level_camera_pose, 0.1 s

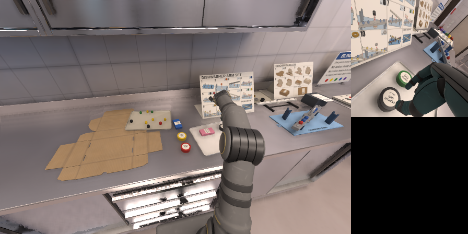R 296 468 599, -6 98 16, 93 -1 37, 15, tips 13 20 104, 13 59 105, 5 36 63. Base. Camera 565, 0 61 80, 100 0 0
R574617400494598516593499537015t500500500i500500500m500500500 B500500500

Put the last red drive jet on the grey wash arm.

R574617400494598516593500537015 B513551499
